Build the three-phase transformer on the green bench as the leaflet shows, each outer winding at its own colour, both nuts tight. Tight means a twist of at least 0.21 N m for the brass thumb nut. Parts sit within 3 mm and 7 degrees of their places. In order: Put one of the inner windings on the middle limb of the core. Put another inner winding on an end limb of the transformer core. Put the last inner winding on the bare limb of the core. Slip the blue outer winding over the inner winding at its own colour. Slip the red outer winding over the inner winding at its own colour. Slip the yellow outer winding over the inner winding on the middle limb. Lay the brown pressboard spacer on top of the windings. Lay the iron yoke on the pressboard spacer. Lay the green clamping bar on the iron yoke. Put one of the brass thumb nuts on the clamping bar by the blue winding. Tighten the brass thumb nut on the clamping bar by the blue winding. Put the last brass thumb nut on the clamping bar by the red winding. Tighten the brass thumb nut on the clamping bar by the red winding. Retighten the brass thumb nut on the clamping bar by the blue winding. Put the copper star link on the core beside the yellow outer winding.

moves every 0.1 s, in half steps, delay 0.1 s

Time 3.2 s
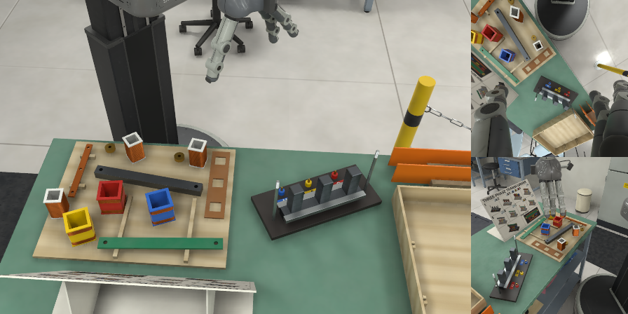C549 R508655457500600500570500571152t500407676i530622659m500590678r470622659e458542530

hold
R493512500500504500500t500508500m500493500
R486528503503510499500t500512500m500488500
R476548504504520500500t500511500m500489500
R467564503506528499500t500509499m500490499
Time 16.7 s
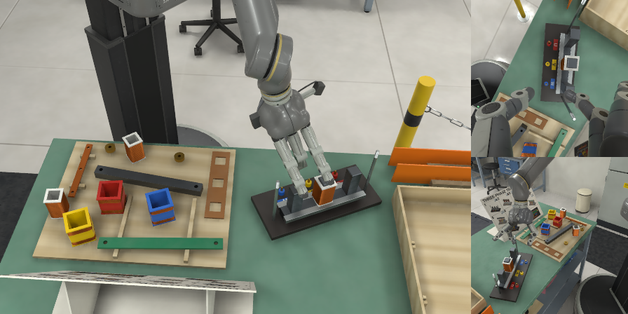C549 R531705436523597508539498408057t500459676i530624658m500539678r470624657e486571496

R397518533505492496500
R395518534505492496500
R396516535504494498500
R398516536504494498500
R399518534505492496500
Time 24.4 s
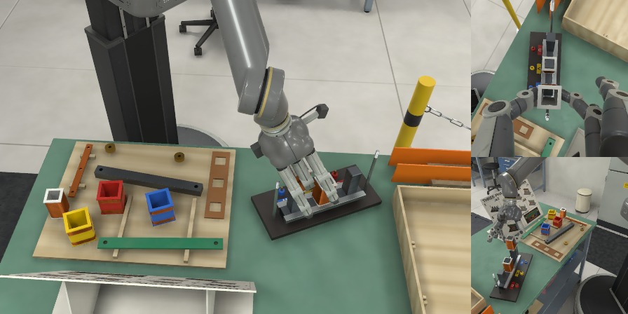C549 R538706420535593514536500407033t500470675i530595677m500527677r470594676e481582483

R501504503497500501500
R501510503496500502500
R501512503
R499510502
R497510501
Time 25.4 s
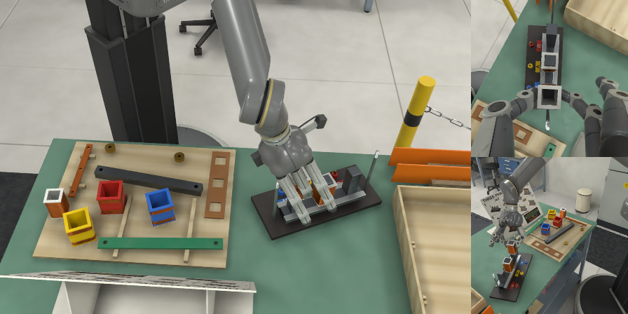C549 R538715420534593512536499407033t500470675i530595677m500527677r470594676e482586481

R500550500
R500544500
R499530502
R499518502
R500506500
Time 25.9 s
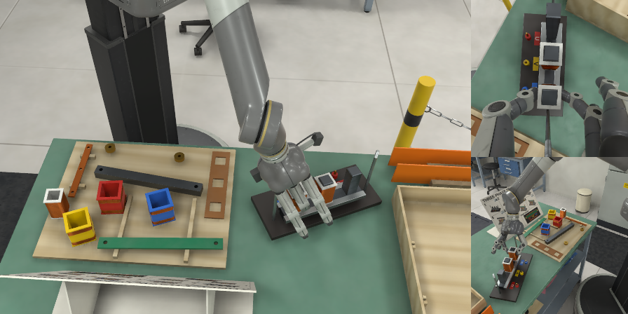C549 R538727420534593512536499407033t500470675i530595677m500527677r470594676e483594477

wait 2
Rt500523492m500466486
Rt500508498m500488497
Rt500499500m500501500
Rt500498500m500502500
Rt500497500m500502500
R500498500t500496500m500503500
R500484500t500490500i500515492m500510500r500514493
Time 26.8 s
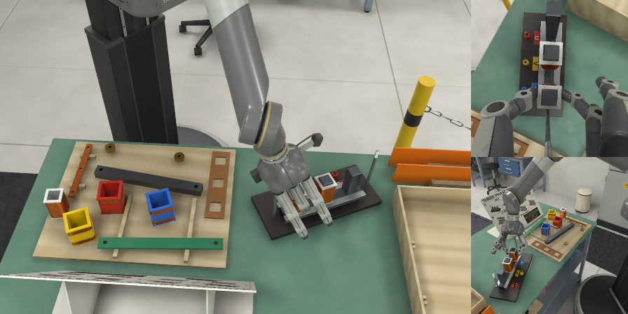C549 R538727420534593512536499407040t500467676i530595677m500530678r470594676e483594477

R497466501t500492500i500522487r500517491
R493438500i500522486r500521488
R486416500i500515489m500502500r500514490
R468406502i500510492r500512491
R447414502r500509493
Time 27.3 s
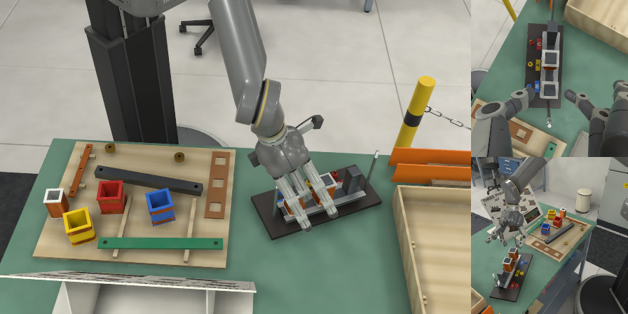C549 R535711420534593511536498407057t500459676i530619661m500539678r470616663e481585481

R423436499502502501500i500504497r500506496
R404460499502504501500r500503498
R396486501503506499500
R393504502503506499500
R391514501502508501500e459490498
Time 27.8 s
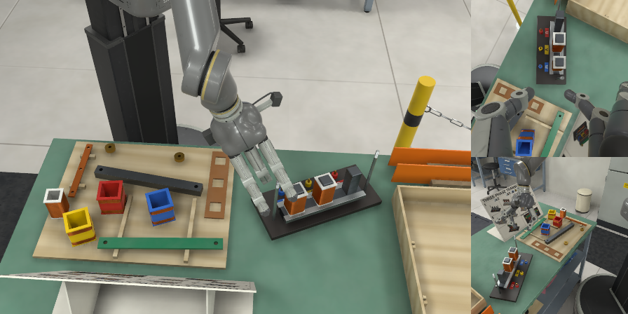C549 R511699421535593510532498405057t500459676i530625657m500539678r470624657e469572487

R393518502502508501500
R395520503502508501500
R393522502502508501500
R391520501500508500500
R393520502500508500500
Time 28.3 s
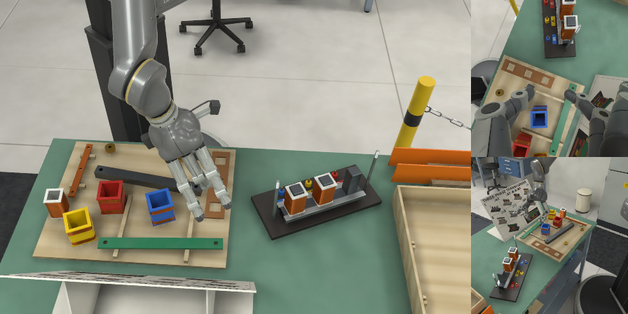C549 R482705421535593508525499403057t500459676i530625657m500539678r470624657e456570485

R395520503502510501500
R393520502502510501500
R394520500500508500500
R395518503500508500500
R395520503500508500500
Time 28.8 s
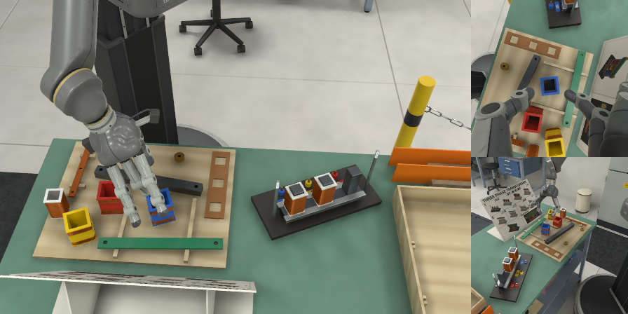C549 R449710422536593505516499401057t500459676i530625657m500539678r470624657e439573482

R393520502500508500500
R393520502500508500500
R393520502500508500500
R396520501500508500500
R397522502500508500500
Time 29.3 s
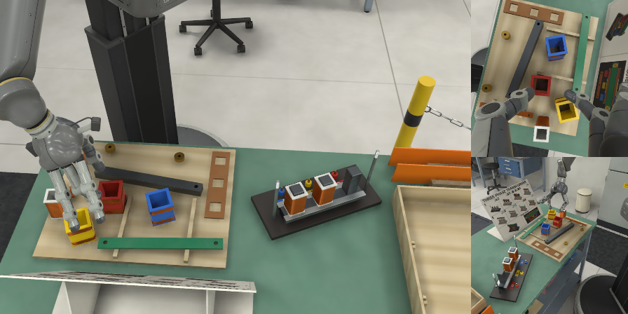C549 R420716422537593503508500400057t500459676i530625657m500539678r470624657e423579480

R400522502500506500500
R410522501500504500500
R429522501
R450522502
R471518501
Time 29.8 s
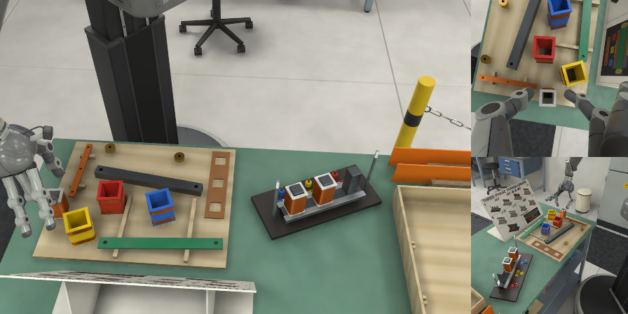C549 R398722422538593502505500400057t500459676i530625657m500539678r470624657e411588479

R488516500
R498510499
hold
R500498500500502500500
hold
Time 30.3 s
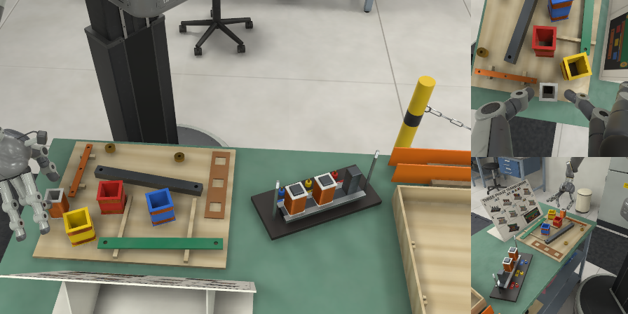C549 R396725422538593502505500400057t500459676i530625657m500539678r470624657e410590478

R500502500
R502512501
R502524501
R503534499
R501538498t500504500m500496500
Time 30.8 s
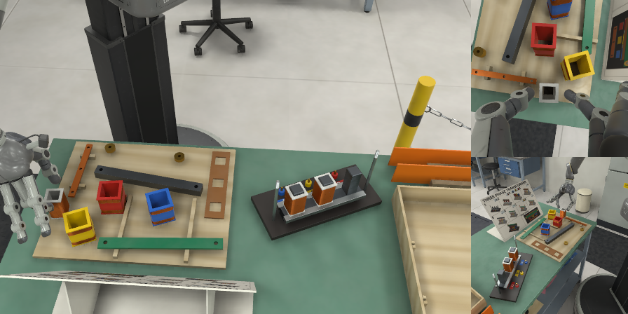C549 R396728422538593502504500400057t500459676i530625657m500539678r470624657e410592477

R500532500t500512500m500488500
R499518502m500488500
R501508503t500511500m500488500
Rt500502499m500495498
Rt500512496i500497503m500480492r500497502
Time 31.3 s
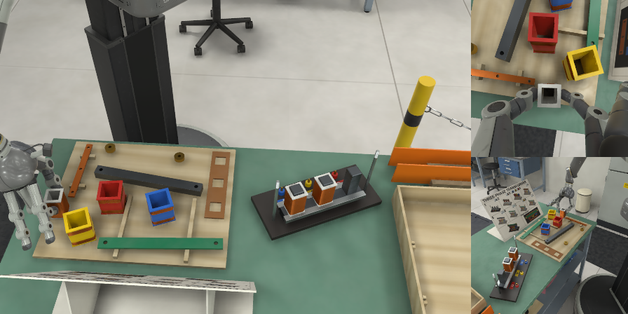C549 R396734422538593502504500400036t500469676i530625657m500528679r470624657e408597476

Rt500523491i500493506m500464483r500494505
Rt500528489i500492507m500459480r500493506
Ri500492506r500492506
Rt500529489i500492506m500458480r500492506
Ri500492506r500492506
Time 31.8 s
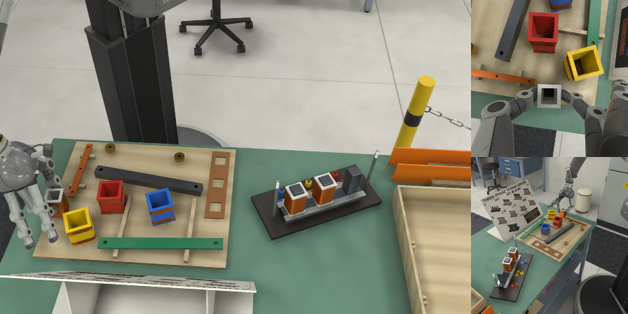C549 R397734422538593502504500400033t500470675i530615665m500526677r470615665e408597475

R500496500i500492505r500492505
R500486500r500492505
R501470498m500457479r500493504
R509448501i500495503r500493504
R524432503i500493504r500494503
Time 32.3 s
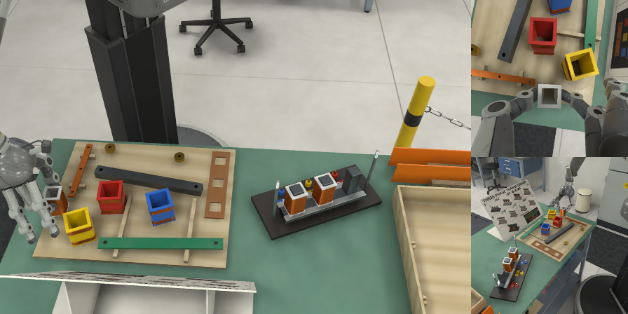C549 R397728422538593501504500400033t500471675i530605671m500527677r470603673e410592477

R550428503500498500500
R575436504500496500500r500496502
R593452506502496501500i500498501r500496502
R599466507503496499500
R602476507501494498500e557468507
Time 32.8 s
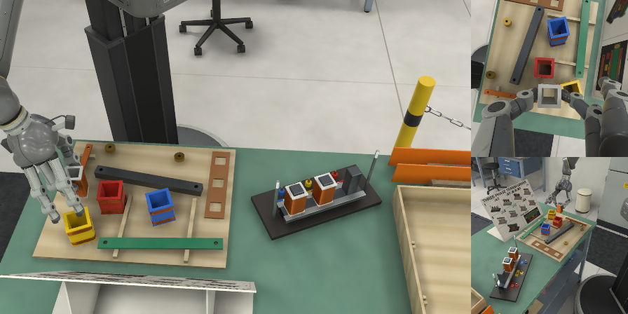C549 R418713424537593502507500400033t500471675i530599675m500527677r470596676e423577482

R603482505500494500500
R606486507500494500500
R606488507501494498500
R605486506501494498500
R605488506500492500500
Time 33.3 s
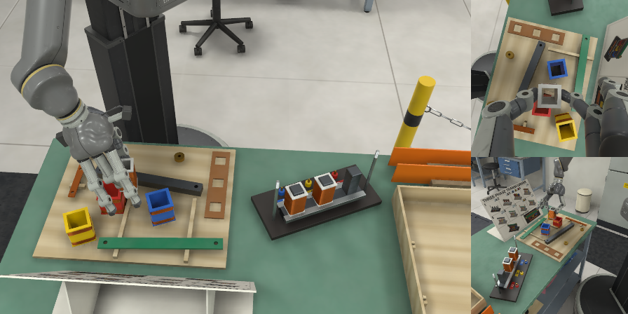C549 R447710425537593505512500401033t500471675i530599675m500527677r470596676e437570484

R603488508500492500500
R603488508500494500500
R605486506500494500500
R606486507500492500500
R605488509500492500500
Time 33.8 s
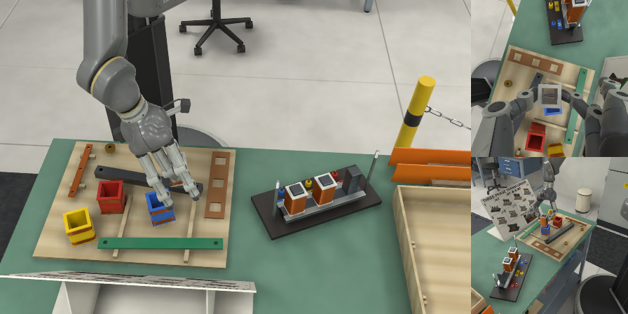C549 R476707427536593507519500402033t500471675i530599675m500527677r470596676e451567487

R603488508500494500500
R603486505498494499500
R605486506499494497500
R605488506501494498500
R603488508500492500500
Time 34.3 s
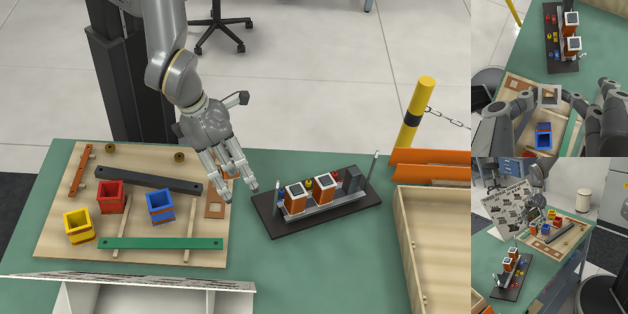C549 R502704429536593509524500403033t500471675i530599675m500527677r470596676e462567489

R605486506498492499500
R605486506498494499500
R603488508500494500500
R603488508500494500500
R605488506
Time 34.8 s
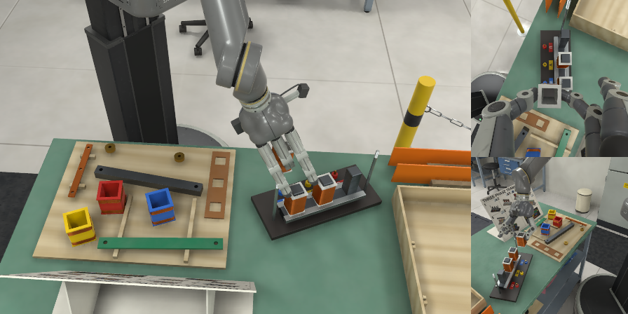C549 R531701431535593512531500405033t500471675i530599675m500527677r470596676e476571490

R605488506499496497500
R603490508499494497500
R602492507498494499500
R596498505
R584506505
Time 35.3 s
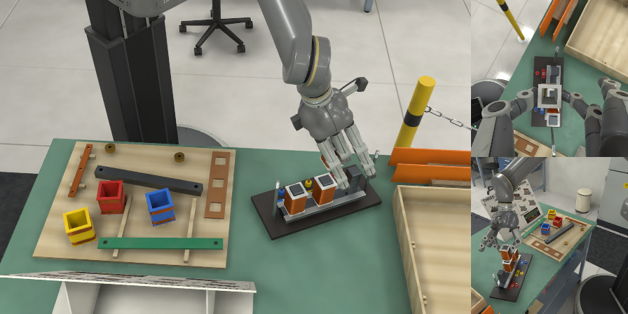C549 R563699433535593513535500406033t500471675i530599675m500527677r470596676e493580492

R561518505
R538526503
R516524501
R503518499
hold
